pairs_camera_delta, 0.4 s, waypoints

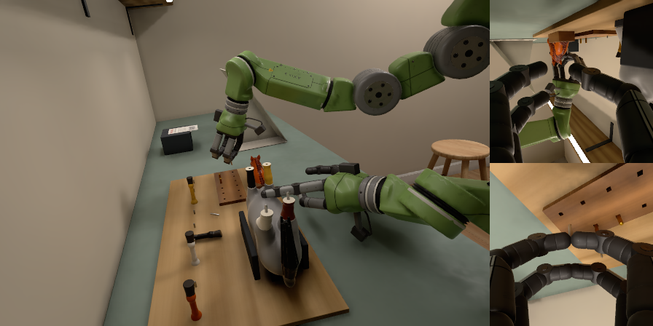R -58 -11 820, -23 85 48, -33 40 -86, 0, tips 18 -7 130, 18 8 130, -18 5 129, -18 -6 129. L 117 44 589, -57 -4 82, -80 26 -54, 21, tips 18 4 145, 18 -33 147, -18 -33 146, -18 110 122. Base. Camera 359, -12 -92 -38

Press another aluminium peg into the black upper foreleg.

R: position x=+9 y=-4 z=-82 rotation rx=-0.8 ry=-7.0 rz=-2.8 thumb thumb_x=+0 thumb_y=+9 thumb_z=-5 index index_x=+0 index_y=-13 index_z=-8 middle middle_x=+0 middle_y=-13 middle_z=-8 ring ring_x=+0 ring_y=+11 ring_z=-7 | L: position x=+4 y=+13 z=+5 rotation rx=+2.7 ry=+1.5 rz=-3.9 grip=+1 thumb thumb_x=+0 thumb_y=+0 thumb_z=+0 index index_x=+0 index_y=+0 index_z=+0 middle middle_x=+0 middle_y=+0 middle_z=+0 ring ring_x=+0 ring_y=-2 ring_z=+2 | base forward=+0 left=+0 turn_left=+0.0
